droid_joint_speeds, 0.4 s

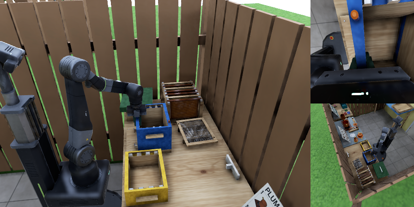R joints -51 17 102 0 61 136, 346 245 142, 0 0 -100, 100 8 0, 18. Torso joints 295. Base. Camera 447 -855 948, 1 85 -52, 100 -2 -3

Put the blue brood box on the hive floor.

[0.04, 0.05, -0.04, 0.07, 0.04, -0.07, 0.71, 0.000, 0.000, 0.000, 0.000]
